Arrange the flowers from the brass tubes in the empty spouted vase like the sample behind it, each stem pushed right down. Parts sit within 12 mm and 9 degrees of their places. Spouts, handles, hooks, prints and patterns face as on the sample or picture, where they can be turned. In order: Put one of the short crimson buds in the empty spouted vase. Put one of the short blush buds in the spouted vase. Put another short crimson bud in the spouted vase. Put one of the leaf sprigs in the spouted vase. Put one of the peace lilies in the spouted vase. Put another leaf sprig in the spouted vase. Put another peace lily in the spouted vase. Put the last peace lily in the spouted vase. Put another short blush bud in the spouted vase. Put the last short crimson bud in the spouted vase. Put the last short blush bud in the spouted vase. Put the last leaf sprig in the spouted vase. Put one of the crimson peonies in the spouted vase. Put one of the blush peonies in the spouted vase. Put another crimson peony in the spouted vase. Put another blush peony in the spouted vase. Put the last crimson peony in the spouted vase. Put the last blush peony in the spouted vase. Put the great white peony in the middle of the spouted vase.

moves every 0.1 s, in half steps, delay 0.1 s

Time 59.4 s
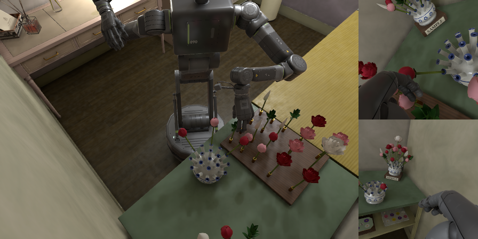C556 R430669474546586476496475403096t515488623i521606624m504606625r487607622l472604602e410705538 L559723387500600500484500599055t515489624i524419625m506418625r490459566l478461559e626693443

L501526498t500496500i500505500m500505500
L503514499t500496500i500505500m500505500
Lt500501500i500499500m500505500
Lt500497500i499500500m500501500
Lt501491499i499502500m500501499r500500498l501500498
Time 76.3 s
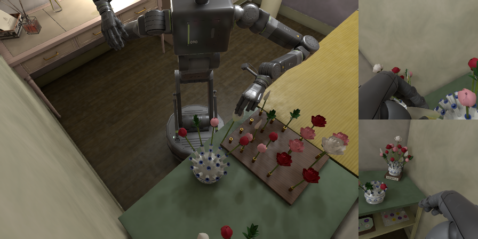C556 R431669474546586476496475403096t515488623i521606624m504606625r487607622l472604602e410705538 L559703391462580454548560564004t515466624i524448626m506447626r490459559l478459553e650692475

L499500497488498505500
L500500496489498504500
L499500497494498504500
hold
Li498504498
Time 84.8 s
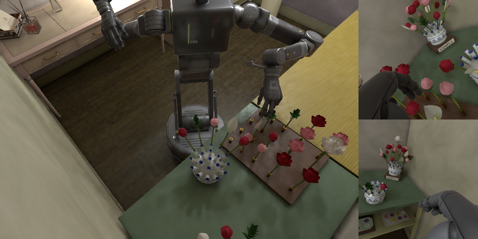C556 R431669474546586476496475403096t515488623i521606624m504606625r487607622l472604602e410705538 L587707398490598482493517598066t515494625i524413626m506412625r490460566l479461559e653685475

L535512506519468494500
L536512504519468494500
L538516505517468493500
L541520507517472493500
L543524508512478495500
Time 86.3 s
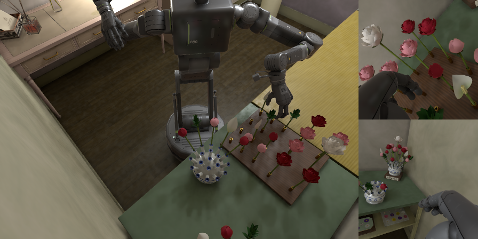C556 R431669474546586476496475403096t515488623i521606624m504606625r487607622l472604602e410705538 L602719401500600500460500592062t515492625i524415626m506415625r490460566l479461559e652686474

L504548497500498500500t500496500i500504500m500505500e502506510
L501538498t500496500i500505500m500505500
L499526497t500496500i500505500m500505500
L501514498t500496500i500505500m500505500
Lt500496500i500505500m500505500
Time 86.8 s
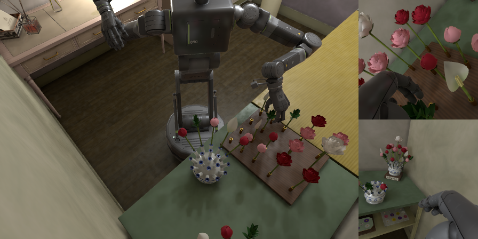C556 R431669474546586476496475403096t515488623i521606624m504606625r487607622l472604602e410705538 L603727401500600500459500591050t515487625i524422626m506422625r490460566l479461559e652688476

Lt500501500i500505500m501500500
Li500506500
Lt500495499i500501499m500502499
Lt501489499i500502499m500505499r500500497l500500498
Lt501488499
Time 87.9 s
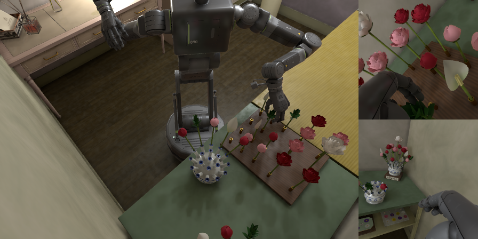C556 R431669474546586476496475403096t515488623i521606624m504606625r487607622l472604602e410705538 L603727401500600500459500591043t515484624i523426625m507425625r490460560l479461554e652688476

L499452497
L501436498r500499498l500499498
L503420495500502500500t500492499i500505499m500506499r500499498
L504402487501504503500
L508394475502508510500t500491499r499499499l500499499
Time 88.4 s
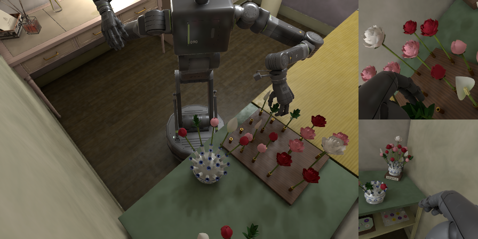C556 R431669474546586476496475403096t515488623i521606624m504606625r487607622l472604602e410705538 L603709401499600500461500592041t515484624i524428625m507427625r490458557l479460552e652683472

L511392461504512515500
L515396447504516520500
L517402435503518521500
L514412422499520524500e478472451
L511422411499520524500
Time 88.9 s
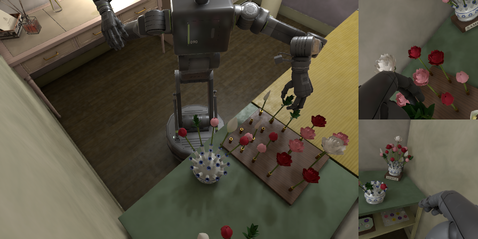C556 R431669474546586476496475403096t515488623i521606624m504606625r487607622l472604602e410705538 L605686389485599503473493596040t515483624i524428625m507427625r490458556l478459551e650678464

L502440403499518524500
L493462398500518522500
L478488397497518523500
L463516403496516522500
L451542415496514522500
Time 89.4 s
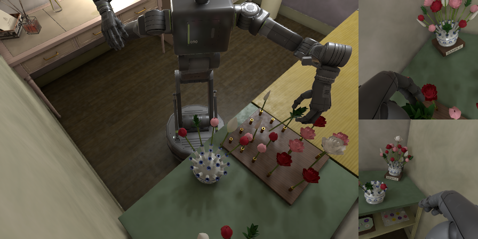C556 R431669474545586476496475403096t515488623i521606624m504606625r487607622l472604602e410705538 L602675365465593507492489599040t515482624i524428625m507427625r490458556l478459551e638673448

L443560427496514522500
L436574436495516524500
L435582447495516524500
L433586455494514521500
L434586462494510517500
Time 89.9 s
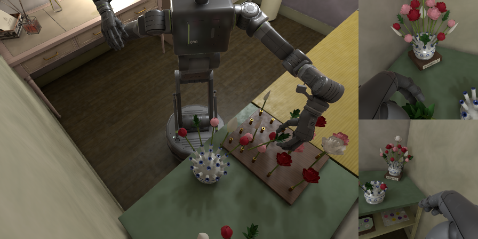C556 R431669474546586476496475403096t515488623i521606624m504606625r487607622l472604602e410705538 L584693347447584511510493599039t515482624i524429625m507428625r490458556l478459551e623683437

L443574471496506512500
L453560481
L471536490
L488518496t501492499i499504500m499505499r500499499
hold
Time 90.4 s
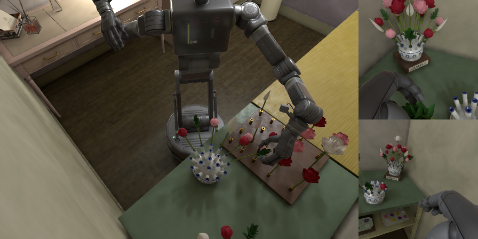C556 R430669474546586476496476403096t515488623i521606624m504606625r487607622l472604602e410705538 L573706343443581511513495599039t515482624i524429625m507428625r490458556l478459551e616689435

L503498499
L503498499
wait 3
L504498500
hold
hold
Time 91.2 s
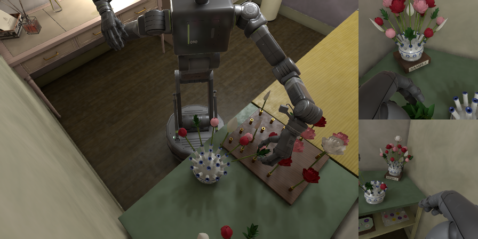C556 R431669474546586476496475403096t515488623i521606624m504606625r487607622l472604602e410705538 L574706343443581511513495599039t515482624i523429625m506428625r490457556l478459551e616689435

hold
L499502497498498504500
L498504495496498504500
L498506495496498504500
L497508496498498504500
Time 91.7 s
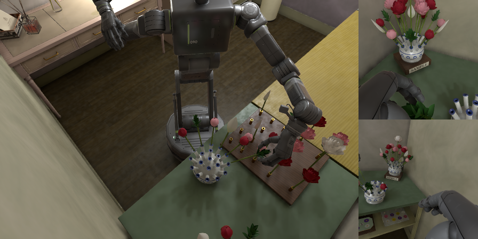C556 R431669474546586476496475403096t515488623i521606624m504606625r487607622l472604602e410705538 L573706342441580509512498599038t515482624i523429625m506428625r490457556l478459551e616691436

L495512497
L491512500
L490514502
L488516501
L486522502t499492499e502508505
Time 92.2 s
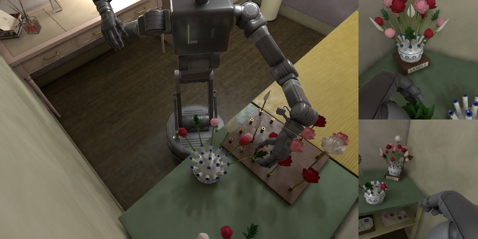C556 R431669474546586476496475403096t515488623i521606624m504606625r487607622l472604602e410705538 L571710342440580508511498599038t515482624i523429625m506428625r490457556l478459551e616692436

L483524503
L482528504
L480530504
L480530504500500500500
L480528504
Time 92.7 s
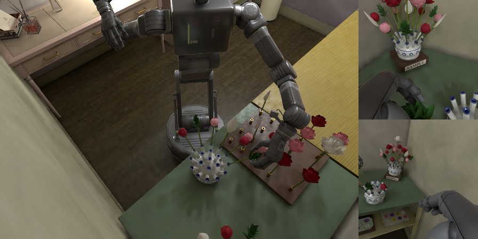C556 R431669474546586476496475403096t515488623i521606624m504606625r487607622l472604602e410705538 L566716343440580508511498599038t514482624i523429625m506428625r490457556l478459551e615696437

L486522502
L491514500
L496508500
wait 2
L500502500500500500500t501494499i500502499m500503499
L504496500t500498500i500501500m500501500
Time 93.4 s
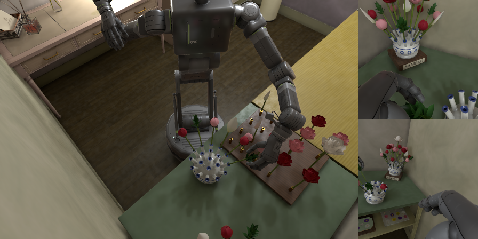C556 R431669474546586476496475403096t515488623i521606624m504606625r487607622l472604602e410705538 L565718343440579508511498599038t514482624i523430625m506429625r490457556l478459551e614697438

L513484497t500501500i500499500m500499500
L524470496t500502500i500499500m500499500
L539454502497502501500t500502500i500498500m500498500
L550446512496506500500t500503500i500496500m500497500r500500501
L552450530490514497500t500508500i500489500m500490500r500501502l500501504
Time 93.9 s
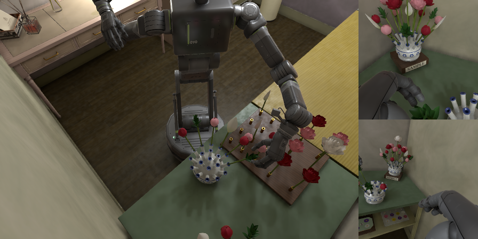C556 R430669474546586476496475403096t515488623i521606624m504606625r487607622l472604602e410705538 L570712344440580508512499599042t514484624i523428625m506427625r490457556l478459551e616695438

L546464547484520496500i500489500m500490500r500502506l500501503
L537480552480526495500t501504500r500501504l501502506
L528490547480530495500r500503504l501501504
L521494544481530493500r500502503l501501504
L518496540481532493500r500501503
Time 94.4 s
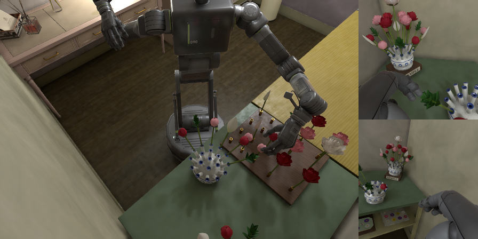C556 R431669474546586476496475403096t515488623i521606624m504606625r487607622l472604602e410705538 L580705355445583507532513594060t515491624i523416625m506416625r490460562l479461558e626695445

L516498539481532493500
L516498539483532494500r500499502
L516500539483532494500
L514500538483532494500
L513502540484532492500
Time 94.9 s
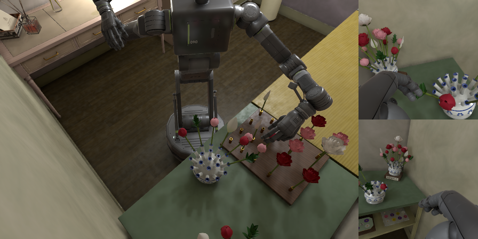C556 R431669474546586476496475403096t515488623i521606624m504606625r487607622l472604602e410705538 L584705366453588507560526576060t515491624i523416625m506416625r490460565l479461559e632698451

L513502540484532492500
L514502538486532493500
L513502540486534493500
L513502540486534493500
L512502539486534493500
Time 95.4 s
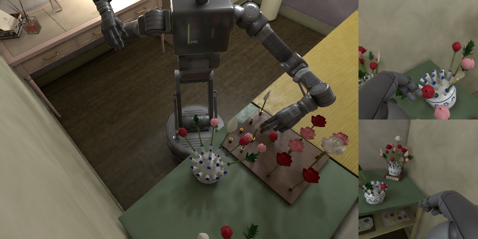C556 R431669474546586476496475403096t515488623i521606624m504606625r487607622l472604602e410705538 L588705376461592506579530554060t515491624i523416625m506416625r490460565l479461559e634698454

L513502538487532491500
L512502539488534492500
L513502540488534492500
L512502539488534492500e513492511
L513502538488534492500
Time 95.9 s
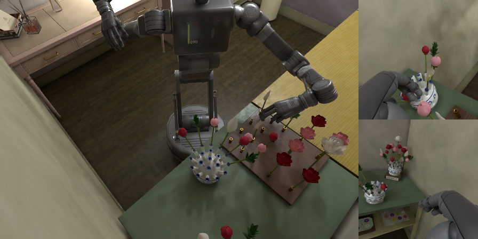C556 R431669474546586476496475403096t515488623i521606624m504606625r487607622l472604602e410705538 L592706388470595505593528522060t515491624i523416625m506416625r490460565l479461559e637697457

L512502539491534491500
L513504540491534491500
L512504539491534491500
L512504539491536491500e515486510
L512502539491536491500e521476513
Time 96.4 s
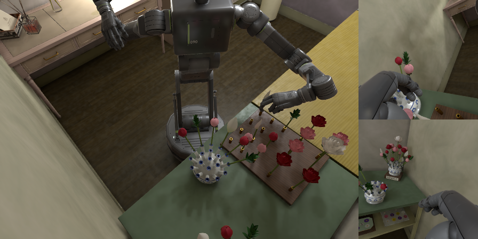C556 R431669474546586476496475403096t515488623i521606624m504606625r487607622l472604602e410705538 L595707397478597504597522493060t515491624i523416625m506416625r490460565l479461559e639696458

L513502540493534492500e522472513
L513502540493534492500e522472513
L512504539494536490500e521472513
L513504538494536490500e519472512
L512502539496536491500e518472513
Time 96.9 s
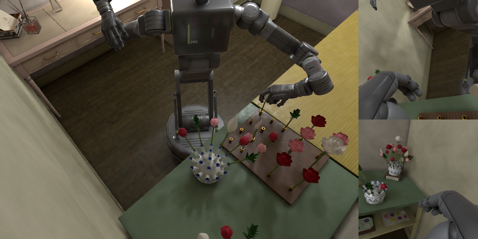C556 R431669474546586476496475403096t515488623i521606624m504606625r487607622l472604602e410705538 L599708409488599502590512459060t515491624i523416625m506416625r490460565l479461559e645688462

L513504540496534491500e518472513
L513504542496534491500e519470516
L514506547496534491500e521470521
L518504558497534492500e524470532
L521506566497530492500e528468543
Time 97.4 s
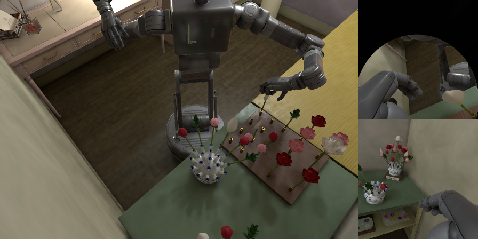C556 R431669474546586476496475403096t515488623i521606624m504606625r487607622l472604602e410705538 L602709420496600500576503435060t515491624i523416625m506416625r490460565l479461559e649682466

L521510564499522493500
L517510551
L511508528501504498500
hold
L499500497
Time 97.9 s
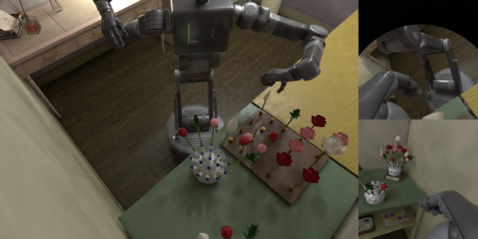C556 R431669474546586476496475403096t515488623i521606624m504606625r487607622l472604602e410705538 L606711432500600499567499426060t515491624i523416625m506416625r490460565l479461559e655677476

L499498497502500501500
L499498497
hold
L499510497t500494500i500505500m500505500
L496528494
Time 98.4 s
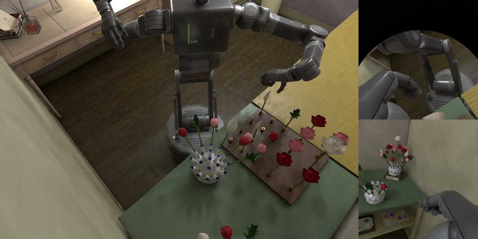C556 R431669474546586476496475403096t515488623i521606624m504606625r487607622l472604602e410705538 L606712432500600500567500426057t515489624i523417625m506417625r490460565l479461559e655677476

L493544492t500494500i500505500m500505500
L494548495t500496500i500505500m500505500
L497542496t500496500i500505500m500505500
L501532498t500497500i500505500m500505500
L501520498t500497500i500505500m500505500
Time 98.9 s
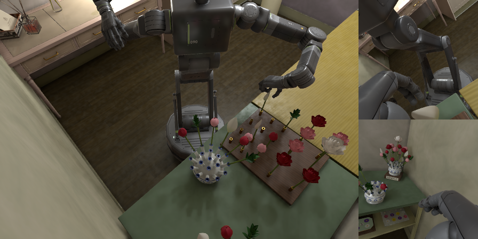C556 R431669474546586476496475403096t515488623i521606624m504606625r487607622l472604602e410705538 L605722431500600500567500426042t515482624i523425625m506425625r490460565l479461559e654680476

Lt500497500i500505500m500505500
Lt500497500i500505500m500504500
Lt500496500i500505500m500504500
Li500505500m500504500
Lt499496500i500505500m500504500
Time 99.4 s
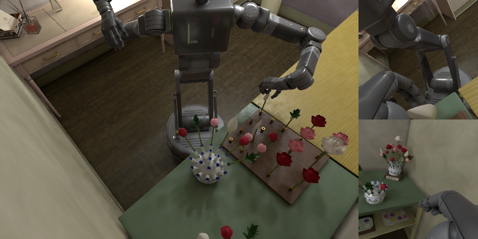C556 R431669474546586476496475403096t515488623i521606624m504606625r487607622l472604602e410705538 L605723432500600500567500426030t516478624i523433625m506432625r490460565l479461559e654681476

Lt499496500i500505500m500504500
Lt500496500i500505500m500504500
Lt500496500i500505500m500504500
Lt500496500i500505500m500505500
Lt500496500i500505500m500505500
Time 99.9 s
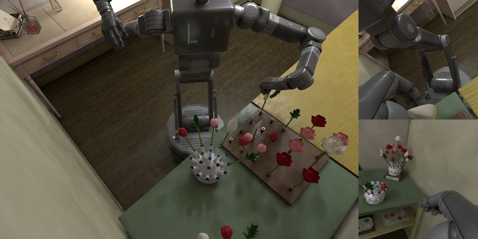C556 R431669474546586476496475403096t515488623i521606624m504606625r487607622l472604602e410705538 L605723432500600500567500426017t515472624i523441625m506439625r490460565l479461559e654681476

Lt500496500i500505500m500505500
Lt500496500i500505500m500505500
Lt500496500i500505500m500505500
Lt500498499i500502499m500500499
Lt501493498i499502498m500501498r500500499l500500499
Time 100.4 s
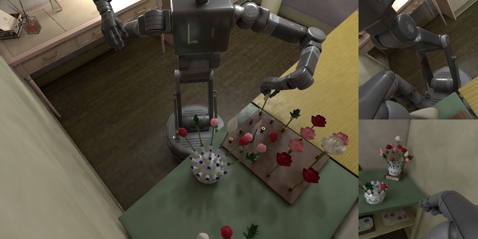C556 R431669474546586476496475403096t515488623i521606624m504606625r487607622l472604602e410705538 L605723432500600500567500426008t515469625i524447626m506445626r490460565l479461559e654681476

Lt501490497i499503498m500503498r500500497l501500497
hold
Lr500500497l501499497
Lt501493498i499505498r500500497
Ll500500498
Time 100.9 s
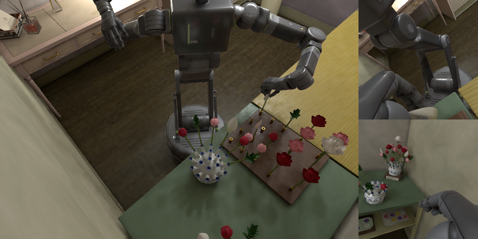C556 R431669474546586476496475403096t515488623i521606624m504606625r487607622l472604602e410705538 L605723432500600500567500426006t515467624i524447625m506445625r490460562l479460556e654681476

Lr500500497l500500498
hold
Li499504499r500499497l500499498
hold
L499500497
Lr500499499l500499499
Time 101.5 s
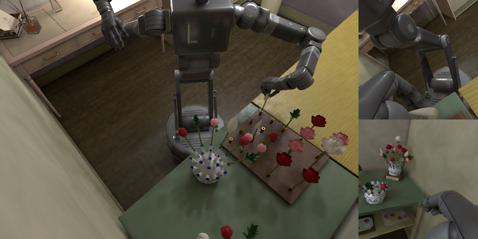C556 R431669474546586476496475403096t515488623i521606624m504606625r487607622l472604602e410705538 L605723432500600500567500426005t515467624i524447625m506445625r490459557l479459552e654681476

hold
L500498496
Lr499499499l500499499
hold
L499496497
L500482500
L500464500
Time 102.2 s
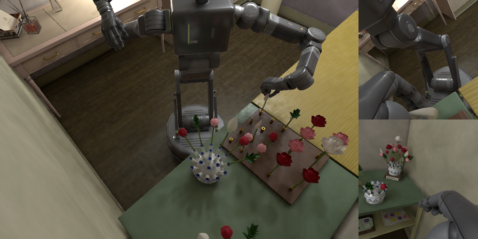C556 R431669474546586476496475403096t515488623i521606624m504606625r487607622l472604602e410705538 L605723431500600500567500426006t515467624i524447625m506445625r490458556l478458551e654681476

L501446498
L498436495
L490430484502492501500
L483430471504482502500
L479436465508472502500
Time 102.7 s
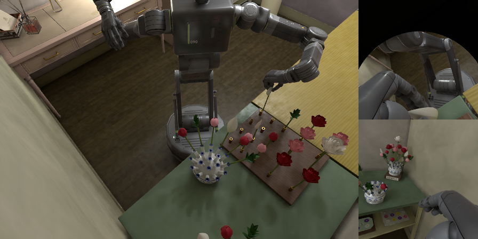C556 R431669474546586476496475403096t515488623i521606624m504606625r487607622l472604602e410705538 L604710430500600500568500427005t515466624i524447625m506445625r490458556l478458551e654678474

L480446468508468502500
L484454470508464502500e496482485
L485458472509462500500
L483458471509462500500
L483460471509464500500
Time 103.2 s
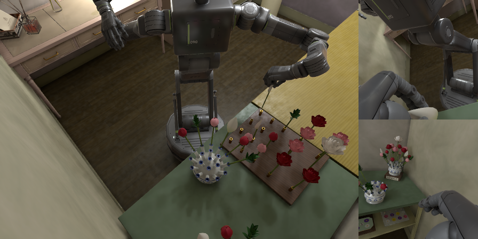C556 R431669474545586476496475403096t515488623i521606624m504606625r487607622l472604602e410705538 L599695422498600507588505453005t515466624i524447625m506445625r490458556l478458551e651674467

L484460470509464500500
L484460470509462500500
L484458470510462498500
L483458471508464497500
L483460471508464497500
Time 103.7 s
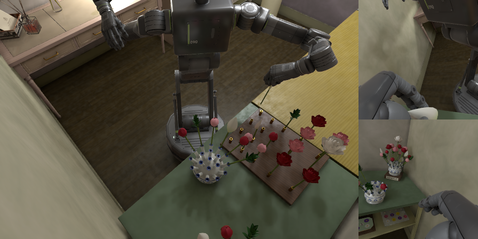C556 R431669474546586476496475403096t515488623i521606624m504606625r487607622l472604602e410705538 L594684416495599514598507484005t515466624i524447625m506445625r490458556l478458551e650671462

L483460471510464498500
L484460470511464496500
L484460470509464496500
L484460470510464494500
L483460471512464495500
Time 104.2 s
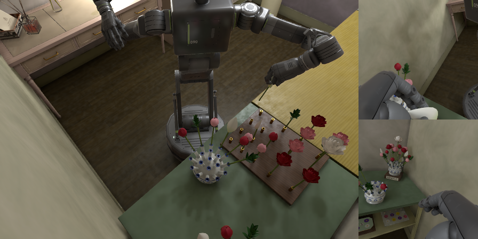C556 R431669474546586476496475403096t515488623i521606624m504606625r487607622l472604602e410705538 L590674409493598521599504516005t515466624i524447625m506445625r490458556l478458551e647666458

L481460470512464495500
L484460470510464494500e487468480
L481452466510464494500e482462478
L480448463510468494500e475456470
L478448464507476495500
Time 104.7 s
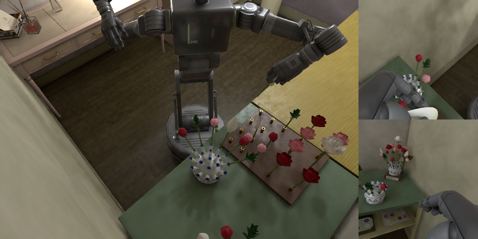C556 R431669474546586476496475403096t515488623i521606624m504606625r487607622l472604602e410705538 L585663402490596527588496547005t515466624i524447625m506445625r490458556l478458551e643658452

L480454468504486497500
L489472481
hold
L503498499500500500500
L503500499
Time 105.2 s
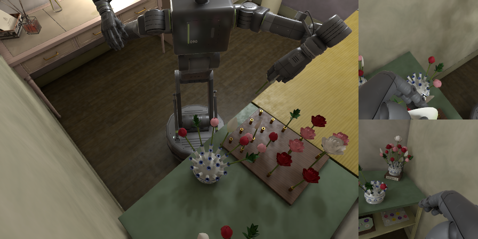C556 R430669474546586476496475403096t515488623i521606624m504606625r487607622l472604602e411705538 L581655397490595529584493554005t515466624i524447625m506445625r490458556l478458551e639654448

hold
hold
hold
B506498500
B518494500
B531490500
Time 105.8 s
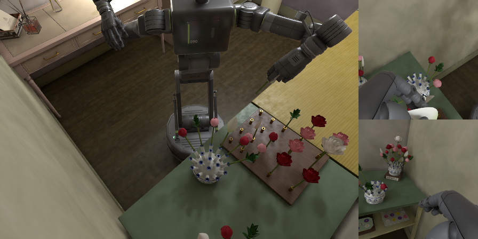C556 R431668474545586476496475403096t515488623i521606624m504606625r487607622l472604602e410705534 L582655397489595529584493554005t515466624i524447625m506445625r490458556l478458551e638654444

B542487500
L496504482503500499500 B550484499
B557482499
B560481500
B561481500
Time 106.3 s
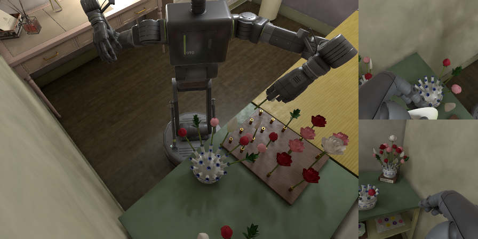C556 R424669446545586476496476403096t515488623i521606624m504606625r487607622l472604602e403705507 L574655369490595529584492554005t515466624i524447625m506445625r490458556l478458551e630654416

L501498503 B558482499
B554483499
B546486500
B536489500
B524492500
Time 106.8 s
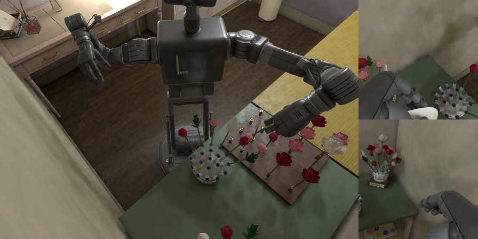C556 R416669419546586476496476403096t515488623i521606624m504606625r487607622l472604602e397705484 L567656342490595530584492554005t515466624i524447625m506445625r490458556l478458551e625654393

B511496500
hold
hold
hold
hold
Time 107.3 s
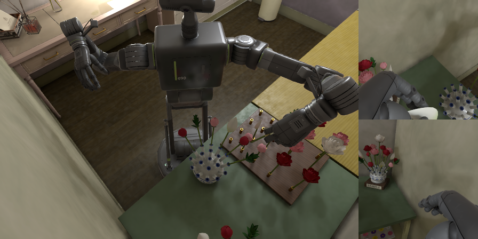C556 R415669414546586476495475403096t515488623i521606624m504606625r487607622l472604602e395706477 L566655337490595529584493554005t515466624i524447625m506445625r490458556l478458551e623654387

hold
hold
hold
hold
L495508488500498500500
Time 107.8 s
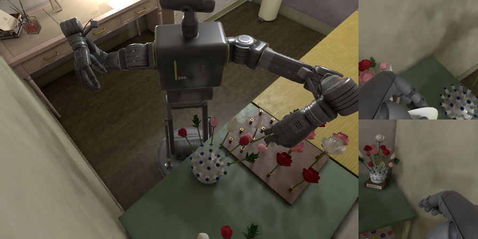C556 R415669413545586476496476403096t515488623i521606624m504606625r487607622l472604602e395705477 L566655336490595529584492554005t515466624i524447625m506445625r490458556l478458551e623654387

L486520475503494499500
L478534460506484496500
L476538454508476493500
L478536460511470492500
L481532466511466492500
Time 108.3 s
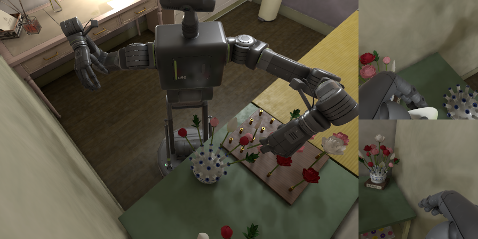C556 R415669414545586476496475403096t515488623i521606624m504606625r487607622l472604602e395705477 L561662329489594532576487563005t515466624i524447625m506445625r490458556l478458551e619655382

L485530472511466492500
L485530472510468489500t502493498m500504498r500499500
L485530472510468489500
L485530472513466488500
L487530473513466488500
